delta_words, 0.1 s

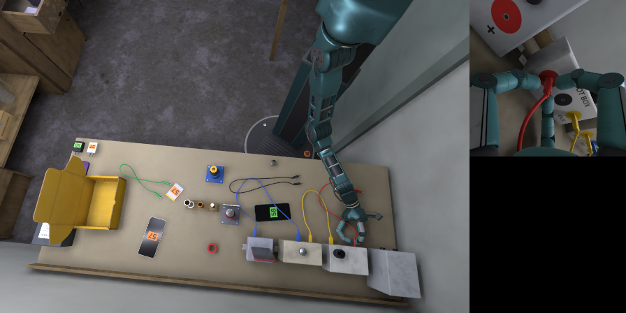R 514 1029 -59, -9 10 -99, -87 -50 3, 23, tips 0 -20 136, 18 10 136, -17 10 136. Base. Camera 1072, 1 95 30, 100 -1 0

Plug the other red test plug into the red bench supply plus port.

R right 2 up 10 away 15 tipaway 0 open 1t500500500i500500500m501500500 B500500500
